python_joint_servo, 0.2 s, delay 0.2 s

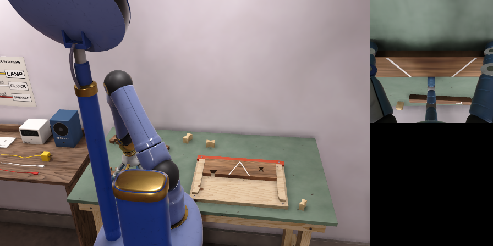R joints -50 36 -14 127 -26 6 8, 415 215 14, 28 -1 -96, 52 84 14, 142, tips 0 -106 131, 92 54 132, -21 12 147. Torso joints 586. Base. Camera -867 -246 1051, 85 15 -50, 16 -99 -3
arm.servo_j([-0.872, 0.626, -0.245, 2.215, -0.453, 0.110, 0.138])
arm.gripper.move(0.142)
arm.move_thumb(0.000, -0.106, 0.131)
arm.move_index(0.092, 0.054, 0.132)
arm.move_middle(-0.021, 0.012, 0.147)
torso.move(0.586)
base.move(0.000, 0.000, 0.000)

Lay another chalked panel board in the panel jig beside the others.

arm.servo_j([-0.873, 0.626, -0.246, 2.215, -0.453, 0.110, 0.139])
arm.gripper.move(0.133)
arm.move_thumb(0.000, -0.107, 0.131)
arm.move_middle(-0.007, 0.004, 0.145)
